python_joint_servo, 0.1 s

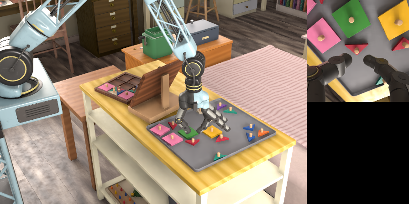R joints 11 45 -12 109 18 27 -10, 639 -214 75, 1 -1 -100, 91 -41 1, 21, tips 0 -23 175, 30 126 156, 0 21 178, -30 126 156. Torso joints 575. Base. Camera -34 -1352 983, 35 79 -51, 90 -43 -4
arm.servo_j([0.189, 0.787, -0.202, 1.910, 0.306, 0.468, -0.179])
arm.gripper.move(0.021)
arm.move_thumb(0.000, -0.023, 0.175)
arm.move_index(0.030, 0.126, 0.156)
arm.move_middle(0.000, 0.021, 0.178)
arm.move_ring(-0.030, 0.126, 0.156)
torso.move(0.575)
base.move(0.000, 0.000, 0.000)

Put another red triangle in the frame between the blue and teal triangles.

arm.servo_j([0.190, 0.793, -0.202, 1.905, 0.305, 0.472, -0.179])
arm.gripper.move(0.020)
arm.move_thumb(0.000, -0.023, 0.176)
arm.move_index(0.030, 0.128, 0.154)
arm.move_ring(-0.030, 0.128, 0.153)
